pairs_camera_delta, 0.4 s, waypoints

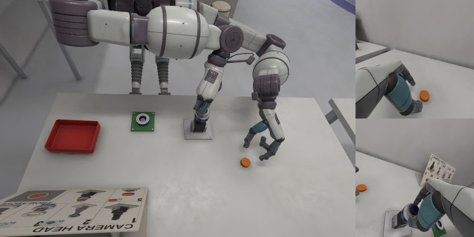R 98 -37 722, -10 58 81, -48 68 -55, 20, tips 22 30 153, 23 88 155, 8 54 90. L 304 125 749, -44 78 44, -71 -60 37, 31, tips 22 -22 153, 22 -93 155, 9 -54 93. Camera 720, 8 -56 -83

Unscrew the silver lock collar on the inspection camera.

R: position x=+1 y=+0 z=+0 rotation rx=+1.6 ry=-11.4 rz=-17.3 grip=-16 thumb thumb_x=+3 thumb_y=+33 thumb_z=-11 index index_x=+5 index_y=-35 index_z=-11 middle middle_x=+0 middle_y=+0 middle_z=-6 | L: position x=+0 y=+0 z=+0 grip=+1 thumb thumb_x=+0 thumb_y=+0 thumb_z=+0 index index_x=+0 index_y=+0 index_z=+0 middle middle_x=+0 middle_y=+0 middle_z=+0
